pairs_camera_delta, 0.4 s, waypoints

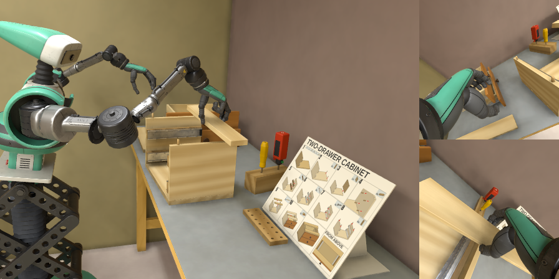R 10 -69 1401, -6 95 29, 92 -7 40, 55, tips 15 13 124, 23 82 125, 6 82 125, -10 43 56, -22 42 51. L -296 -230 1814, 25 95 20, -93 29 -21, 56, tips 15 -11 124, 21 -83 125, 4 -82 125, -13 -83 122, -27 -85 109. Base. Camera 646, 5 -95 -30

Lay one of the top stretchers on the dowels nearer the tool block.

R: position x=-5 y=-31 z=+97 rotation rx=+0.1 ry=-0.5 rz=-0.5 grip=-15 thumb thumb_x=+1 thumb_y=+20 thumb_z=-3 index index_x=-1 index_y=-11 index_z=-1 middle middle_x=+0 middle_y=-11 middle_z=-2 ring ring_x=+0 ring_y=-1 ring_z=+0 little little_x=+0 little_y=+0 little_z=+0 | L: position x=+0 y=+0 z=+0 rotation rx=-0.1 ry=+0.0 rz=+0.0 grip=-1 thumb thumb_x=+0 thumb_y=+0 thumb_z=+0 index index_x=+0 index_y=+0 index_z=+0 middle middle_x=+0 middle_y=+0 middle_z=+0 ring ring_x=+0 ring_y=+0 ring_z=+0 little little_x=-1 little_y=+0 little_z=+0 | base forward=+0 left=-1 turn_left=+0.0
